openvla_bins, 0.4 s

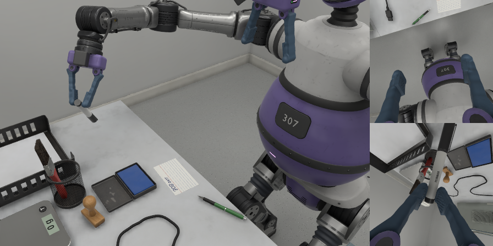R -266 -56 865, -18 98 3, 98 18 -12, 15. L 172 -160 710, -1 80 60, -59 -48 64, 100. Camera 697, 1 -80 -60

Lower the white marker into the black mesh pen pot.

117 144 88 72 130 140 0 128 128 128 128 128 128 255
